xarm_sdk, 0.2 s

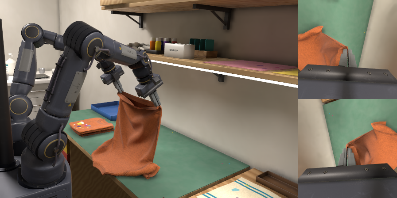R 549 -160 314, 50 0 -87, -87 0 -50, 2. L 549 154 313, 50 0 -86, 86 0 50, 2. Base. Camera -155 -1041 615, 58 78 -24, 81 -59 4
right.set_servo_cartesian([549.4, -159.6, 314.2, -150.1, -0.2, -90.0])
right.set_gripper_position(17)
left.set_servo_cartesian([549.4, 154.5, 313.2, 149.9, 0.2, 89.8])
left.set_gripper_position(17)
base.move(0.0, 0.0, 0.0)

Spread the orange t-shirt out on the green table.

right.set_servo_cartesian([557.6, -159.5, 300.4, -150.0, -0.2, -90.0])
right.set_gripper_position(0)
left.set_servo_cartesian([557.6, 154.6, 299.4, 149.7, 0.2, 89.8])
left.set_gripper_position(0)
base.move(0.0, -0.2, 0.0)
